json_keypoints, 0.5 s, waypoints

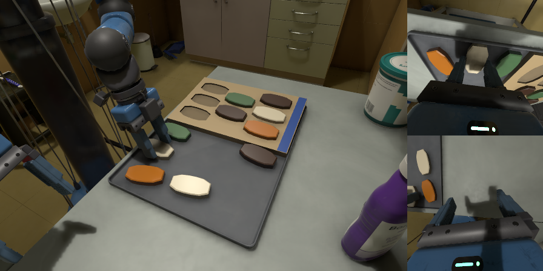R 521 -157 109, 38 26 -89, 54 -84 -1, 94. L 430 83 25, 27 9 -96, -31 95 0, 43. Base. Camera 824 -90 417, -59 46 -67, 65 75 -6
{"right": {"points": [474.4, -188.0, 215.8, 489.7, -109.0, 110.1, 551.4, -204.8, 108.8]}, "left": {"points": [397.1, 71.8, 139.8, 420.0, 113.2, 25.1, 439.7, 53.0, 24.8]}, "base": [0.0, 0.0, 0.000]}

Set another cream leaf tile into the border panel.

{"left": {"points": [396.4, 72.7, 154.7, 421.1, 108.5, 39.9, 437.2, 59.3, 39.8]}, "base": [0.2, 0.0, 0.000]}
